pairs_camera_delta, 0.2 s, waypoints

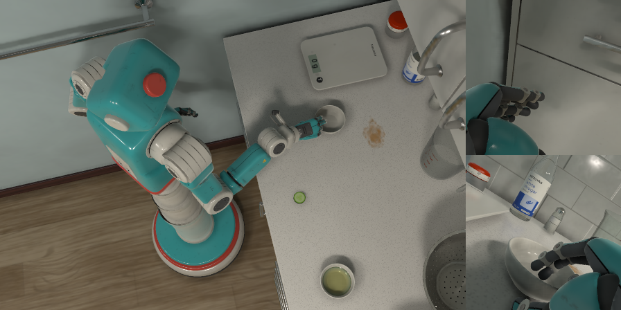R 227 -91 1368, 43 -20 88, 84 -25 -47, 24, tips 10 14 82, 15 48 83, 4 48 82, -6 26 44, -14 26 40. L -138 -99 1571, 79 58 20, -50 80 -33, 63, tips 10 8 81, 14 -69 82, 3 -70 83, -8 -70 80, -19 -69 68. Camera 2201, -7 -34 -94

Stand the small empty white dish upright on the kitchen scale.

R: position x=-1 y=+1 z=+0 grip=+1 thumb thumb_x=+0 thumb_y=+1 thumb_z=+0 index index_x=+0 index_y=+0 index_z=+0 middle middle_x=+0 middle_y=+1 middle_z=+1 ring ring_x=+0 ring_y=+0 ring_z=+0 little little_x=+0 little_y=+0 little_z=-1 | L: position x=+0 y=+0 z=+0
